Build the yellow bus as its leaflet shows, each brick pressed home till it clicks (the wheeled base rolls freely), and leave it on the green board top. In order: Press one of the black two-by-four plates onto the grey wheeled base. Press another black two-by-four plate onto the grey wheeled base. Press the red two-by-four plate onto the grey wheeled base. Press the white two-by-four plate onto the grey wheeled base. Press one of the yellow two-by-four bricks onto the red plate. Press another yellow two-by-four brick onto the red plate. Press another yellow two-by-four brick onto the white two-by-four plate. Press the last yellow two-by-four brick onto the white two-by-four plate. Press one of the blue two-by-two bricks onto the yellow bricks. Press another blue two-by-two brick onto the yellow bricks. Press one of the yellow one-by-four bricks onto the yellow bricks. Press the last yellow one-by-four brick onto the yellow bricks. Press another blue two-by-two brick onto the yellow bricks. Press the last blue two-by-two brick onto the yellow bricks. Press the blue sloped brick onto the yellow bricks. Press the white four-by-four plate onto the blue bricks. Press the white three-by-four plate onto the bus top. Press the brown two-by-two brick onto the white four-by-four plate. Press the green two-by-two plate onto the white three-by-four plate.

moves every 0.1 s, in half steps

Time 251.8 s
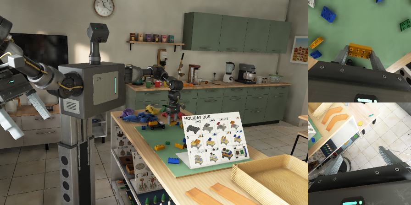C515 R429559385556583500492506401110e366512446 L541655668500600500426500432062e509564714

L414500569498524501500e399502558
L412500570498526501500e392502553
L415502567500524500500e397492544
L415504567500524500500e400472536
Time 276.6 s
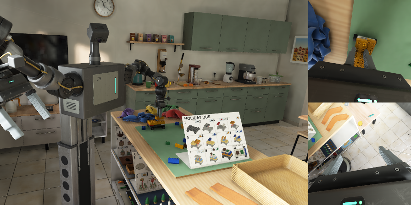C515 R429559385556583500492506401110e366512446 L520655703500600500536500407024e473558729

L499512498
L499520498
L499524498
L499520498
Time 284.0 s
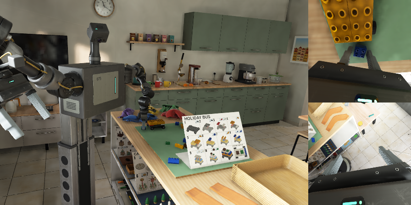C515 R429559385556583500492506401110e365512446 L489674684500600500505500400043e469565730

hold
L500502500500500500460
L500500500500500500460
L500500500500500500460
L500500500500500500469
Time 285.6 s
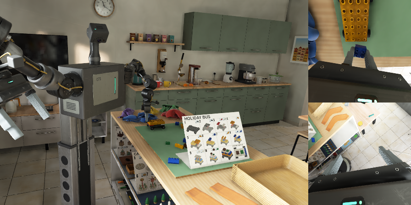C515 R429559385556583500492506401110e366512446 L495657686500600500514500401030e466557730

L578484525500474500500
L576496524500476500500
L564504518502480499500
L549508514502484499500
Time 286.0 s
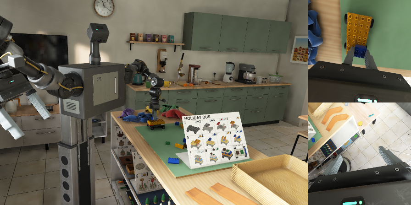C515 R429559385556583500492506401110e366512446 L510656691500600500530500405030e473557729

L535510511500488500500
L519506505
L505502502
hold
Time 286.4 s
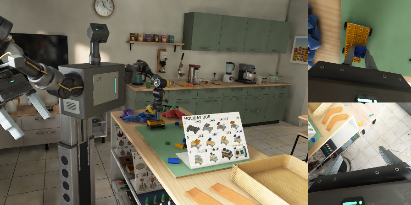C515 R429559385556583500492506401110e366512446 L515657692500600500535500406030e476558728

hold
hold
L500504500
L500510500
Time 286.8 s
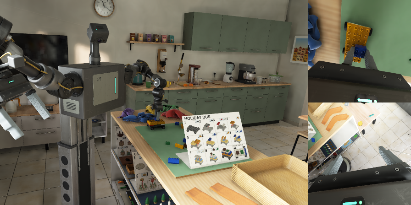C515 R429559385556583500492506401110e366512446 L515657692500600500535500406030e476558728

L500510500
L500506500
hold
hold
L500500500
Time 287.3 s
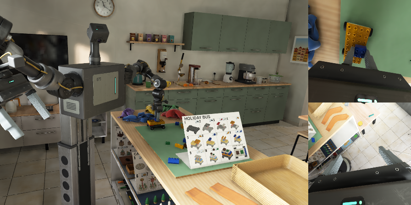C515 R429559385556583500492506401110e366512446 L515659692500600500535500406030e477558728

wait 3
L502502499
hold
L500506500
L500508500
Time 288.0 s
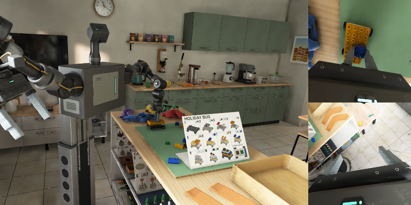C515 R429559385556583500492506401110e366512446 L515659692500600500535500406030e478558728

L500512500
L500516500
L501518502e503512501
L501516502e500510500
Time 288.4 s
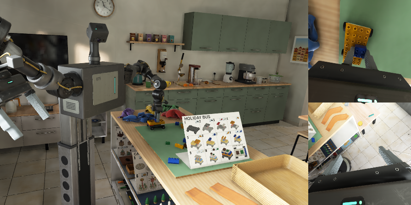C515 R429559385556583500492506401110e365512446 L515660692500600500535500406030e478559728

L501514502
L501508502
L503504501
L501502502
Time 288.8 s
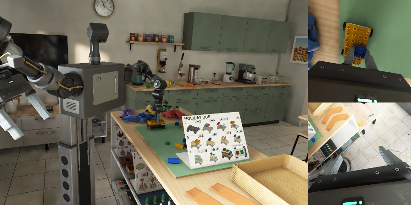C515 R429559385556583500492506401110e365512446 L515660692500600500535500406030e477559728

hold
hold
hold
L500502500
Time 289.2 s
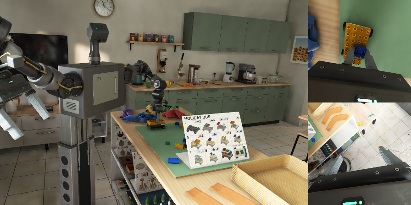C515 R429559385556583500492506401110e365512446 L515660692500600500535500406030e477559728

hold
hold
hold
hold
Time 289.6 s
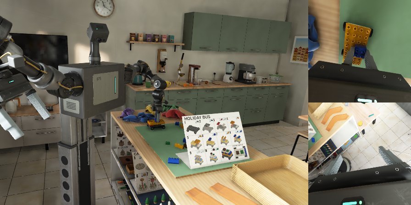C515 R429559385556583500492506401110e365512446 L515660692500600500535500406030e477559728

hold
hold
hold
hold
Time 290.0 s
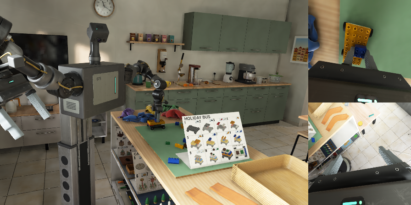C515 R429559385556583500492506401110e365512446 L515660692500600500535500406030e477559728

hold
L500502500500498500510
L500502500500498500509
hold
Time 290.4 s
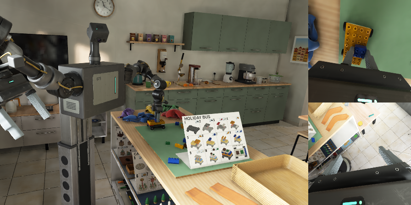C515 R429559385556583500492506401110e365512446 L515660692500600500535500406039e477559728

hold
hold
hold
L500488500
L501476502
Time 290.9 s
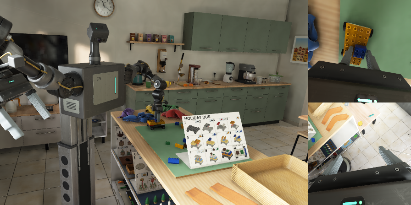C515 R429559385556583500492506401110e365512446 L515660692500600500536500407039e477559728

L507472506500496500500
L517478510500490500504
L531484517500480500500
L541488524500474500500
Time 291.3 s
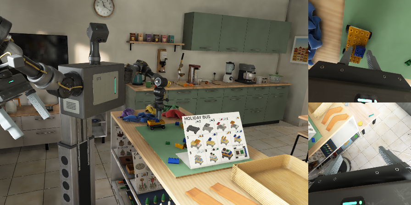C515 R429559385556583500492506401110e365512446 L518655694500600500542500409043e476558728

L552494530500468500500
L561498535500462500500
L564500538500458500500
L567500539500458500500e534514492
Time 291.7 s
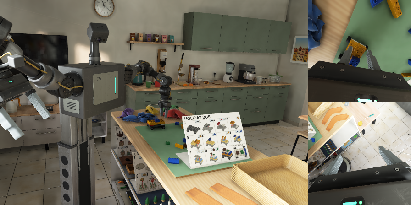C515 R429559385556583500492506401110e365512446 L528654700500600500561500421043e482559727

L567500539500460500500
L567502539500460500500
L562510539503458501500
L561518537502458499500
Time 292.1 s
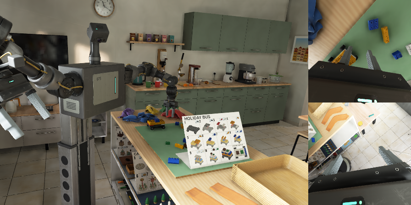C515 R429559385556583500492506401110e365512446 L542654708500600499581500442043e490561724

L561530535502460499500
L559540536502460499500
L549544529502464499500
L541544524502470499500
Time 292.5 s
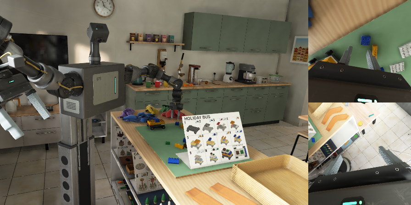C515 R429559385556583500492506401110e365512446 L555662716500600500595500470043e501564719

L529536518500478500500
L519526514500484500500
L509512507
hold
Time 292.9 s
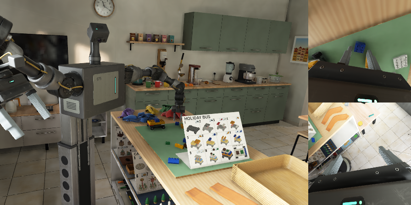C515 R429559385556583500492506401110e365512446 L560668718499600500598501482043e508566715

hold
hold
hold
L498512501
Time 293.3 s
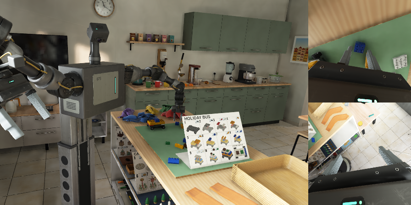C515 R429559385556583500492506401110e365512446 L560668718500600500598500482043e507566715

L498522501
L498528501
L498524501
L498518501
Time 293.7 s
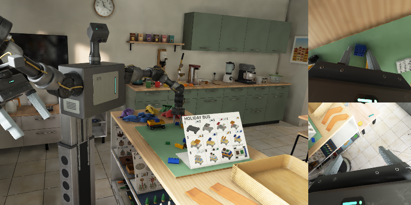C515 R429559385556583500492506401110e365512446 L559673719499600500598501482043e509567714

L500512500
L500506500
hold
hold
L500500500500500500460
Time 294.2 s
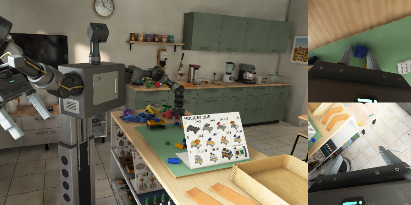C515 R429559385556583500492506401110e365512446 L559674719499600500598501482043e510568713

L500500500500500500460
L500500500500500500460
L500500500500500500469
hold
hold
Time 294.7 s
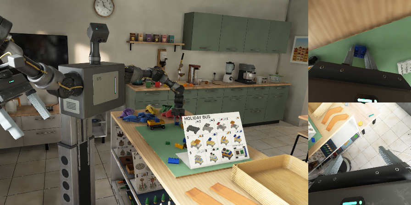C515 R429559385556583500492506401110e365512446 L559674719499600500598501482030e510568713

L489472496500496500500
L478444490500492500500
L461428486500486500500
L448430481500482500500
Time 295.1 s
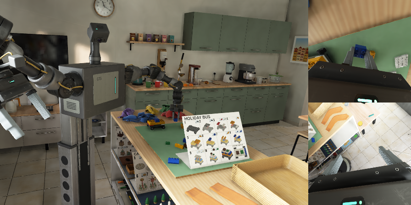C515 R429559385556583500492506401110e365512446 L554664717500600500599500489030e503564718

L433438474500476500500e425484539
L419450469500470500500e417486535
L411464464498468501500e417492535
Re500498500 L406474464498468501500e426484525
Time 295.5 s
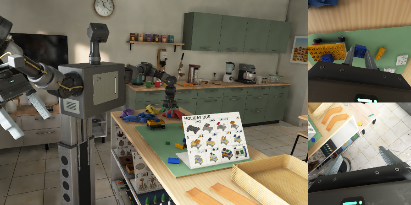C515 R429559385556583500492506401110e366512446 L540655711501600501600499506030e486561726

L403486461499470503500e432478520
L401494462499470503500
L413500465498472501500
L426502471498476501500
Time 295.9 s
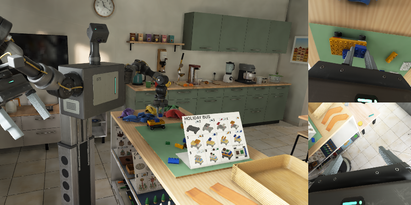C515 R429559385556583500492506401110e366512446 L519653703501600501596499529030e473557729

L445502478498482501500
L461500484499488503500
L477500492
hold
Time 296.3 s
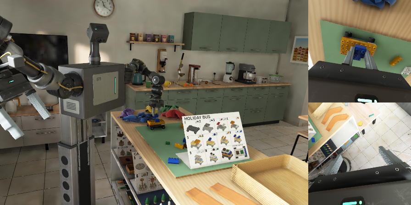C515 R429559385556583500492506401110e366512446 L512653700500600500593500536030e468556730

hold
hold
L499500498
L497500497
L497506497
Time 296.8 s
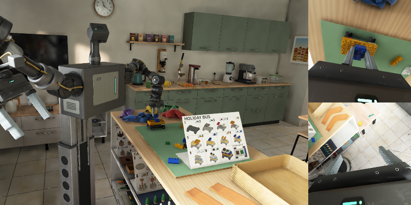C515 R429559385556583500492506401110e366512446 L512653700500600500593500536030e468556730

L497512499
L500520500
L500524500
L501522497
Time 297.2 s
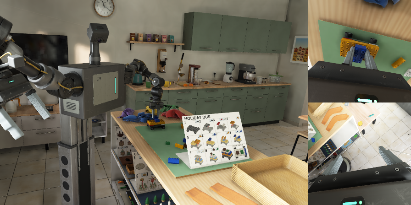C515 R429559385556583500492506401110e366512446 L512657700499600500594501535030e469557730

L501516497
hold
L500502500
Le494504502
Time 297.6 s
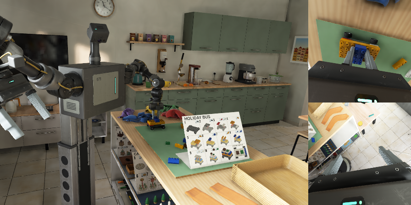C515 R429559385556583500492506401110e366512446 L512659699500600500593500536030e470557729

hold
hold
L500502500500500500500
L500500500
hold
